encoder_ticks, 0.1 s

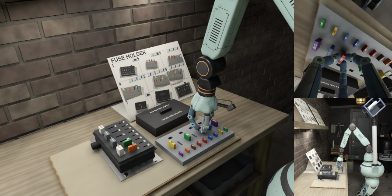R joints -5 28 129 -3 11 -87, 389 37 54, 11 1 -99, -9 100 0, 11, tips 0 -14 146, 10 7 146, -11 7 146. Torso joints 306. Base. Camera -175 546 555, 80 -41 -44, -48 -87 -6
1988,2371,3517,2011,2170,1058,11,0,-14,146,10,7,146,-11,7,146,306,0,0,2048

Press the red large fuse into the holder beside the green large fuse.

1988,2371,3517,2011,2170,1058,20,0,15,126,-22,-13,116,20,-12,117,306,0,0,2048
